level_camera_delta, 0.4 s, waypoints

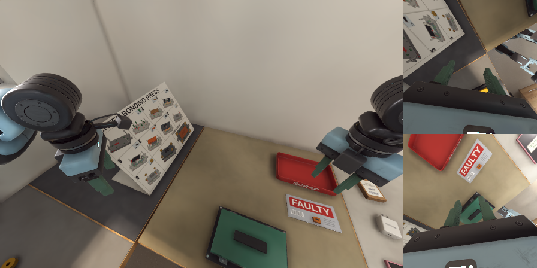R 305 313 186, -1 100 0, 53 0 -85, 40. L -234 317 198, 1 100 0, 38 0 -92, 68. Base. Head -3 41. Camera 537, 0 66 75, 100 0 0

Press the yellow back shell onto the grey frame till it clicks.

R498498497500500500500 L498499497501500500500 B500500499 E500500
